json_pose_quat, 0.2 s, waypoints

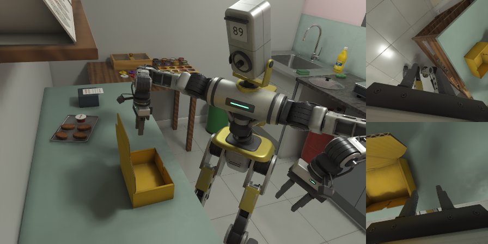R 279 -363 137, 7 -5 -100, -63 -78 0, 44. L 389 270 186, 13 -38 -92, -3 -93 38, 44. Base. Camera 1043 261 742, -76 -41 -49, -51 86 7
{"right": {"position": [0.279, -0.363, 0.137], "rotation": [0.012, 0.943, -0.331, 0.040], "gripper": 0.044}, "left": {"position": [0.389, 0.270, 0.186], "rotation": [0.192, 0.979, -0.003, 0.068], "gripper": 0.044}, "base": [0.000, 0.000, 0.000]}

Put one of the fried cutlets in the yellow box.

{"right": {"position": [0.275, -0.415, 0.120], "rotation": [0.030, 0.933, -0.353, 0.066]}, "left": {"position": [0.389, 0.270, 0.185]}}
